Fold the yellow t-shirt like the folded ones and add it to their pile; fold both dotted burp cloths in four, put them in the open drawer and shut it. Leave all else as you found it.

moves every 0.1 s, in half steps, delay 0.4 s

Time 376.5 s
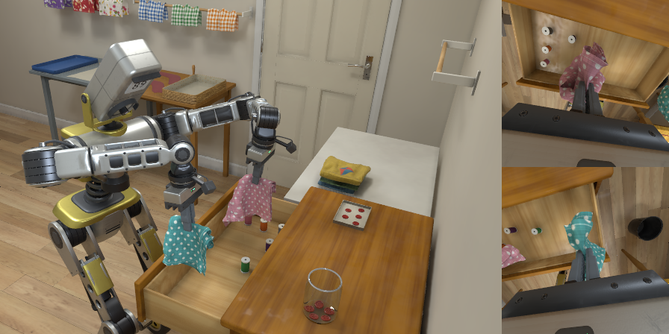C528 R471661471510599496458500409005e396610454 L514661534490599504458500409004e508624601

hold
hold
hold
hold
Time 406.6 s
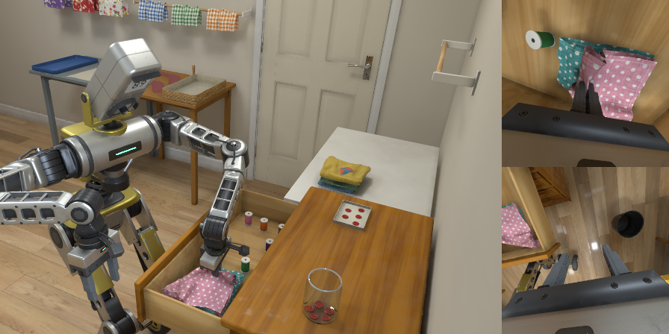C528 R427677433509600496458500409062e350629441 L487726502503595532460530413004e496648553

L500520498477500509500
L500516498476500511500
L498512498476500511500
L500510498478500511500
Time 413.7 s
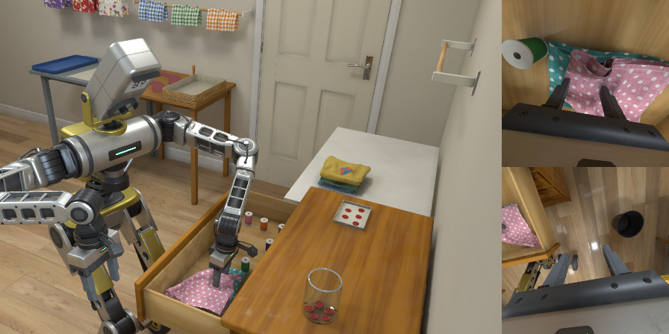C528 R426677433509600496458500409062e350629441 L489735508490599504458499409056e506654572

L500452498502500500503
L500454498
L498456498
L499460496
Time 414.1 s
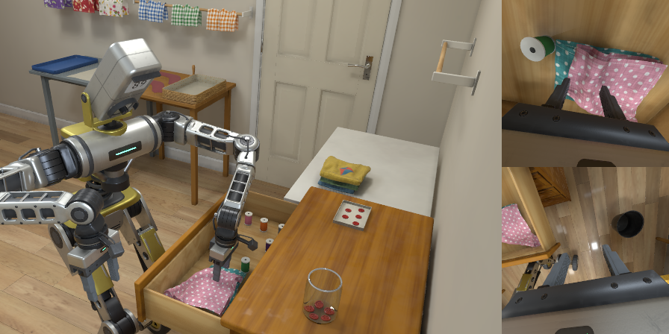C528 R427677433509600496458500409062e350629441 L489728508491600505459500409056e506650573

L499466496
L500474498
L498482500
hold
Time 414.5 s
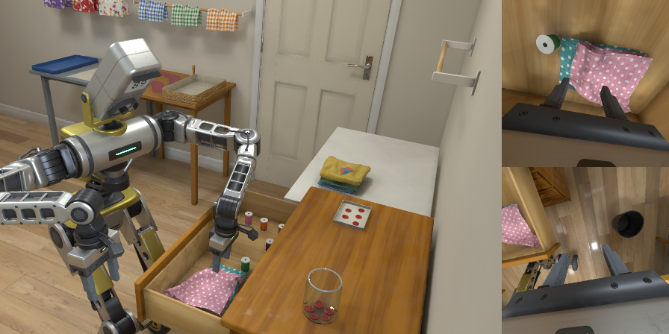C528 R427677433509600496458500409062e350629441 L489717507491600505459501409059e507645573

L500498498
hold
L500500500
L502500500
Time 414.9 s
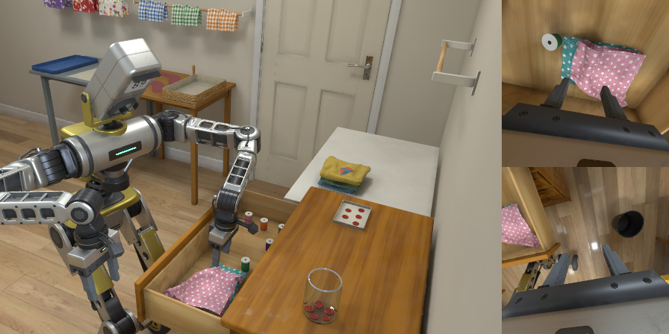C528 R427677433509600496458500409062e350629441 L489714507491599505459501409059e507643573

L510502500
L518504500498500502494
L527508500
L533510499500500500491
L533514499500500500500
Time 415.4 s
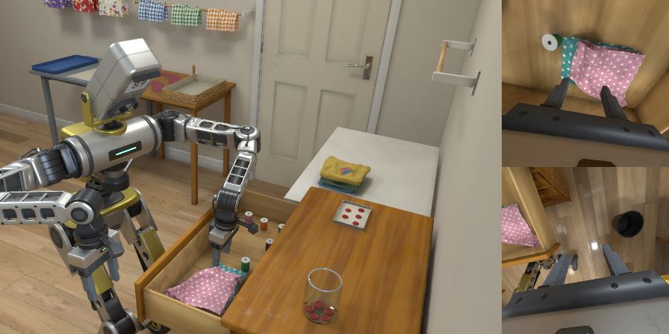C528 R426677433509600496458500409062e350629441 L490714507491599505459501409059e507643573

L529518500500502500496
L524520499
L520520498498500500500
L518524498
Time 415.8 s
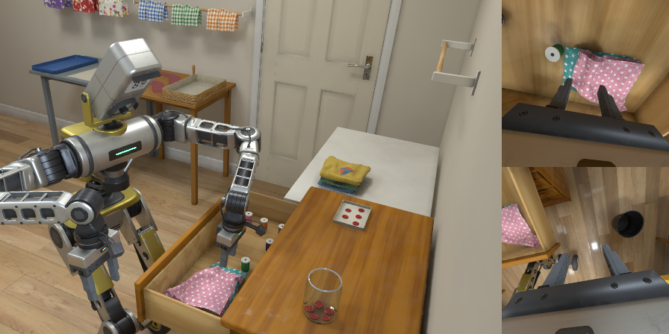C528 R426677433509600496458500409062e350629441 L497717507490599505459500409044e507645574

L516528500500500500497
L512532499
L510534498
L506534501
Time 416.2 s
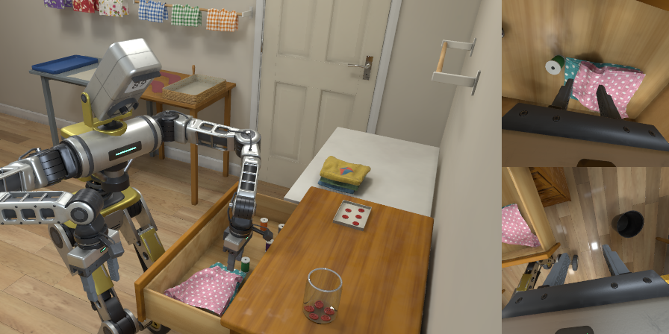C528 R426677433509600496458500409062e350629441 L501721507490599504458499409044e507647574

L502532502
L500530500
L500526500
L500518500
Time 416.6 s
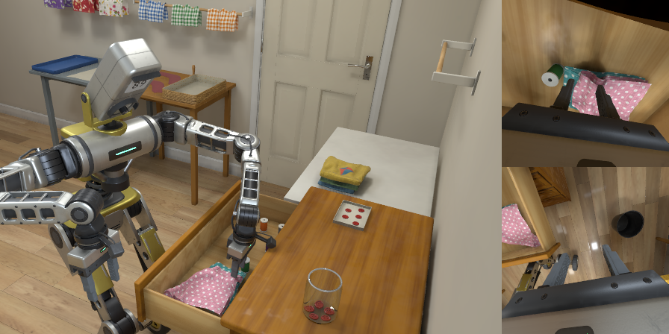C528 R427677433509600496458500409062e350629441 L503729507490599505458500409041e506651573

L500512500
L500506500
L500504500
hold
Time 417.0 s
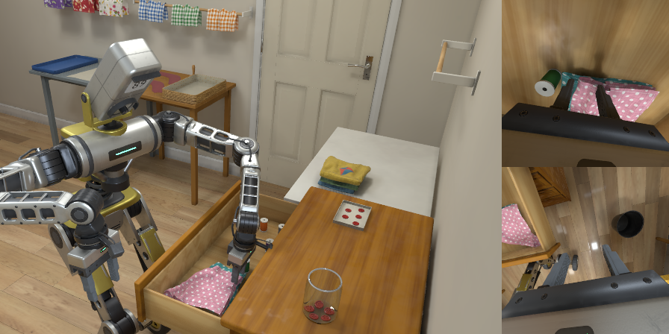C528 R427677433509600496458500409062e350629441 L503733507490599504458500409041e506654572

hold
L500500500
hold
L500500500500500500497
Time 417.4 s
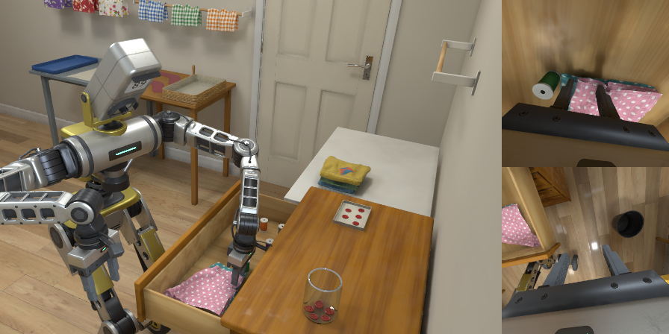C528 R426677433509600496458500409062e350629441 L503734507490599504458500409041e505655572

L500502500
L500504498500500500494
L499504496
L497502495500500500494
L497500495
L497500495500500500494
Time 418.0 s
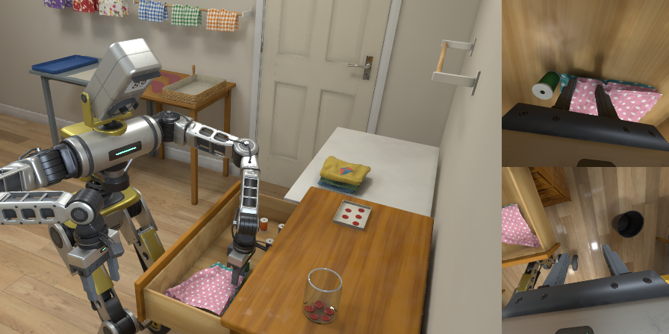C528 R427677433509600496458500409062e350629441 L503734507490599504458500409032e505655572

L497500495
L497502495500500500494
L497500495
L497500495500500500495
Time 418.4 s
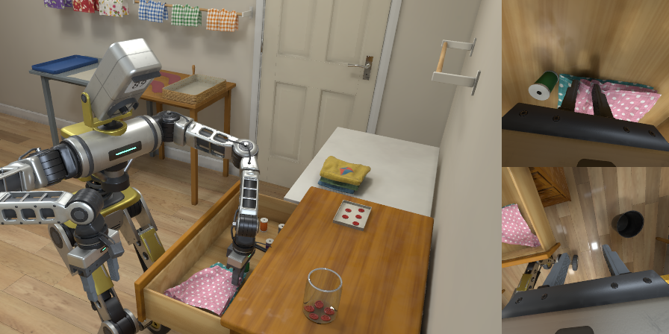C528 R427677433509600496458500409062e350629441 L503735505490599504458500409020e505655571

L497500495
L497500495500500500497
L499500494
L499500494500500500497
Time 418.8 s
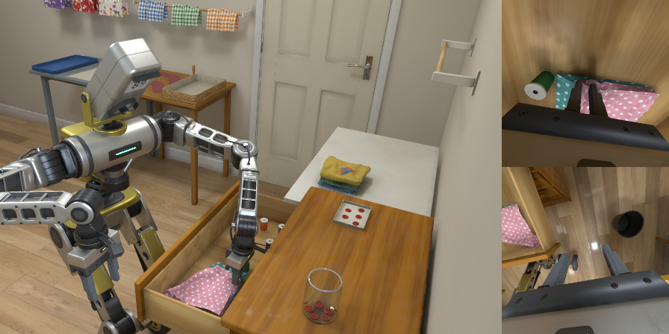C528 R427677433509600496458500409062e350629441 L502735504490599504458500409009e504655570

L497502495
hold
hold
hold
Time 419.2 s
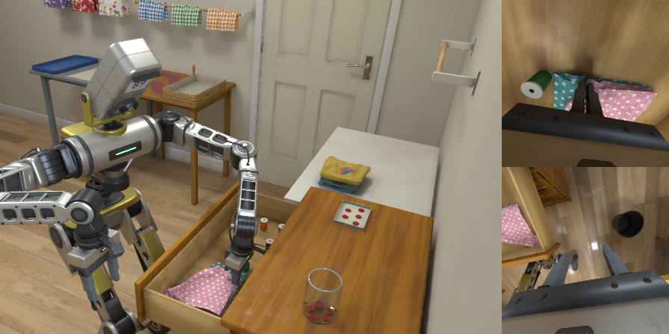C528 R427677433509600496458500409062e350629441 L501735503490599504458500409003e504655568

hold
L500494500
L498486498
L498478498
L496474499
L495472497
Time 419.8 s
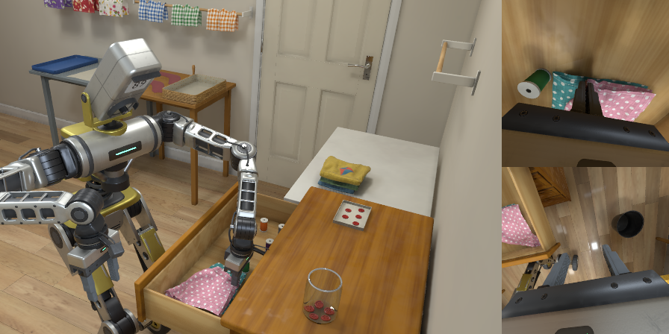C528 R427677433509600496458500409062e350629441 L501735503490599504458500409003e504655568

L493472495e502478498
L493474495
L491474496
L491478496
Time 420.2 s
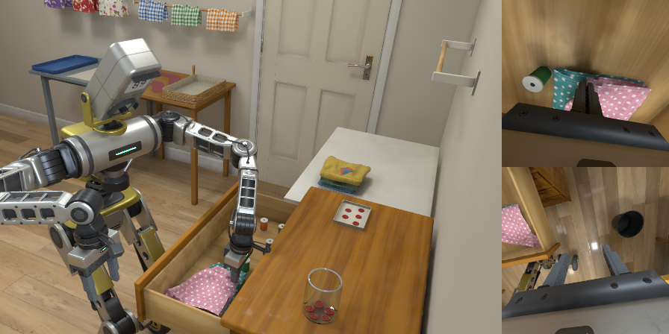C528 R427677433509600496458500409062e350629441 L500730502490599504458500409003e504653569

L493480495
L493486495
L495490497
L498494498
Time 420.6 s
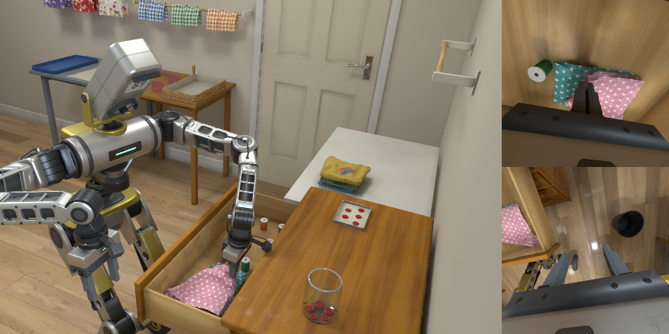C528 R427677433509600496458500409062e350629441 L498724501490599504458500409003e505649568

hold
hold
hold
L493492495
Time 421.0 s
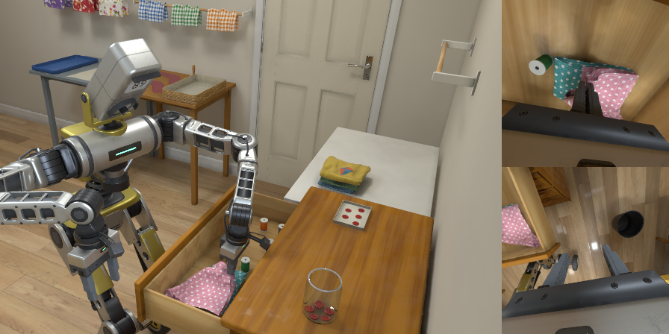C528 R427677433509600496458500409062e350629441 L497722501490599504458500409003e505648568

L485480489
L478466482
L475460481500498500500
L475456481
L476454483
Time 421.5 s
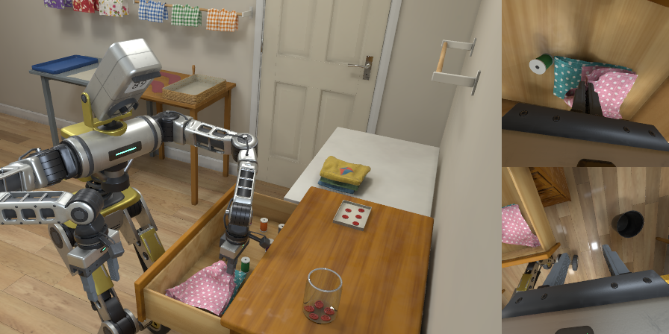C528 R427677433509600496458500409062e350629441 L496720500490599504458500409003e504647567

L478454484
L480454486
L481452490
L484450493
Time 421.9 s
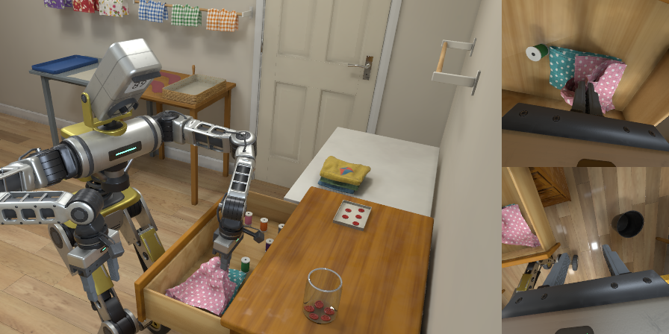C528 R427677433509600496458500409062e350629441 L491712496490599504459500409003e503643564

L487450495
L487450495
L485448495
L487446497
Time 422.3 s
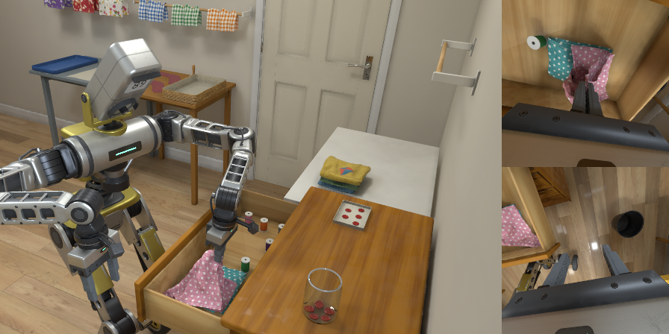C528 R427677433509600496458500409062e350629441 L487701493490599504459500409003e502638562

L487446499
L489446498
L491448498
L493448497
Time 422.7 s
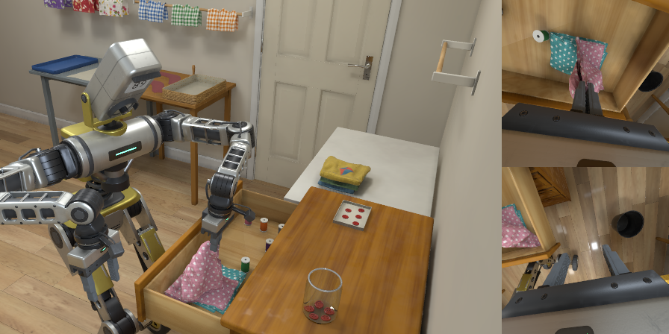C528 R427677433509600496458500409062e350629441 L484691492490599504459500409003e501632561

L496448501e492468500
L499448504
L502448508
L505448511
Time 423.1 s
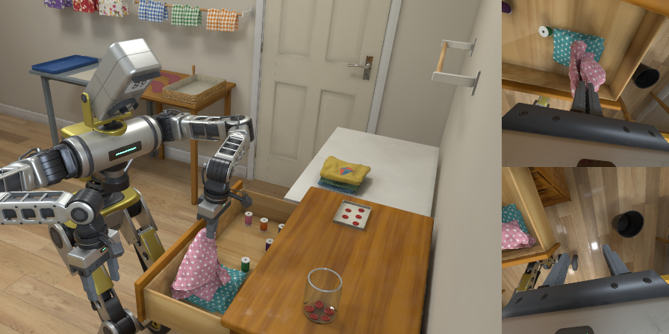C528 R427677433509600496458500409062e350629441 L482679492490599504459500409003e499627561

L506448517
L509450521
L511452522
L511450524
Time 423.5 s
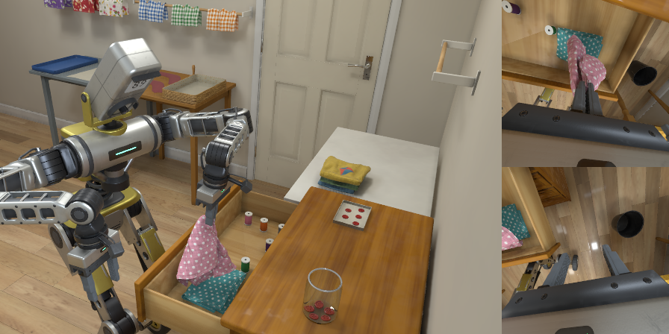C528 R427677433509600496458500409062e350629441 L482667493490599504459500409003e498621562

L510452525
L511454524
L512456526e495468524
L514458528e492460528
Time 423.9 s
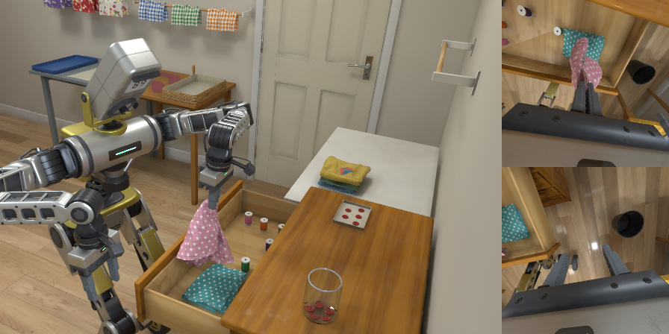C528 R427677433509600496458500409062e350629441 L484657497490599504459500409003e498617566

L512462526e494468528
L511468524e497476521
L508478519e496480517
L507484513e495484513
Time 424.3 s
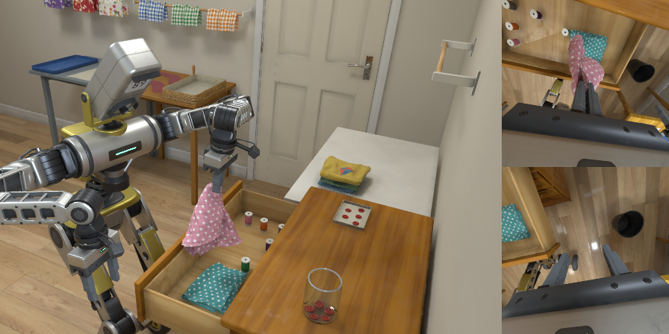C528 R427677433509600496458500409062e350629441 L486648503490599504459500409003e498610571

hold
hold
L500500500
hold
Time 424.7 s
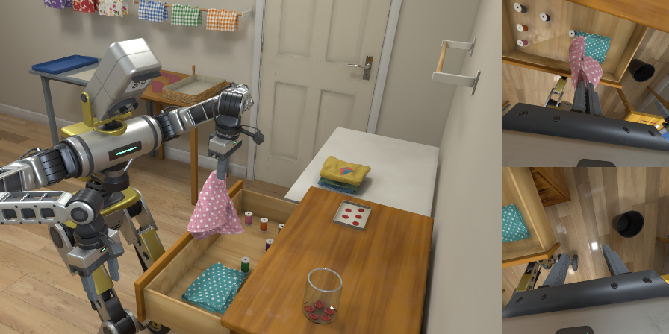C528 R427677433509600496458500409062e350629441 L489641508490599504459500409003e497606575

hold
L500500500500500498500
hold
hold
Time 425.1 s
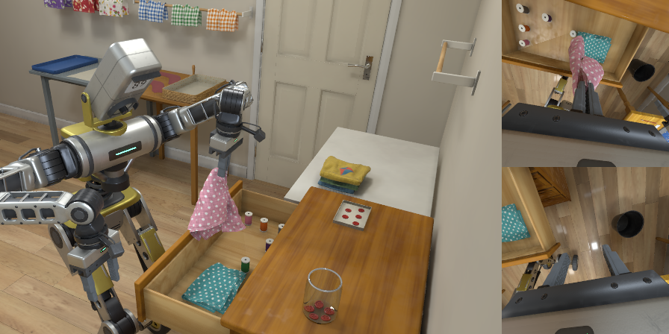C528 R427677433509600496458500409062e350629441 L489641508490599504459500409003e497606575

hold
hold
hold
hold
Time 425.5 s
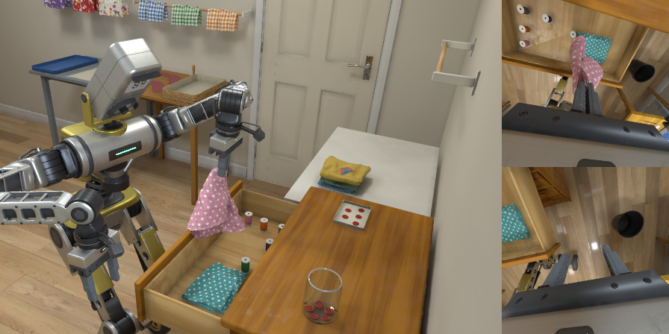C528 R427677433509600496458500409062e350629441 L489641508491600504459500409003e497606575

hold
hold
hold
hold
